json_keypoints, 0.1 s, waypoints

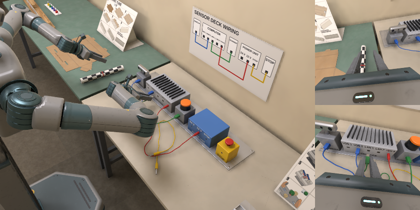R 690 -63 76, 79 3 -62, 3 -100 0, 16. L 611 319 164, 76 0 -65, 1 -100 0, 45. Base. Camera 43 -1052 1100, 43 60 -68, 81 -59 -1
{"right": {"points": [595.5, -66.2, 149.7, 689.3, -45.1, 75.6, 690.4, -80.9, 75.5]}, "left": {"points": [519.5, 318.2, 242.1, 611.2, 286.2, 164.5, 610.8, 351.2, 164.4]}, "base": [0.0, 0.0, 0.000]}

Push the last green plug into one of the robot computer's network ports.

{"right": {"points": [610.2, -68.2, 139.7, 704.4, -55.4, 65.8, 704.9, -75.4, 65.7]}, "left": {"points": [519.9, 318.0, 242.6, 611.3, 286.0, 164.6, 610.9, 350.9, 164.4]}, "base": [0.0, -0.1, 0.000]}
